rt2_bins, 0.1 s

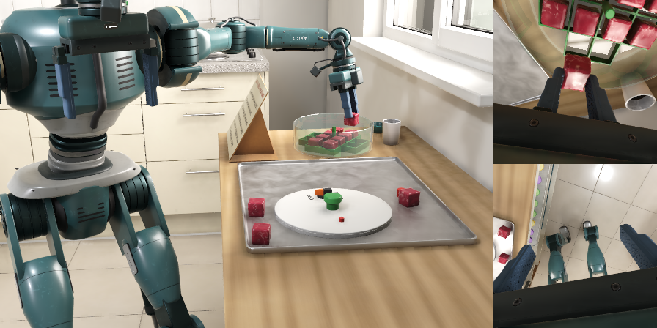R 471 -95 327, 0 0 -100, 0 -100 0, 110. L 82 749 119, 21 7 -98, -35 94 -1, 30. Base. Camera 1234 -374 492, -79 52 -31, 56 83 -2

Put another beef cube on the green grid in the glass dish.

0 128 128 128 128 128 128 0 129 129 116 128 128 128 188 128 128 128
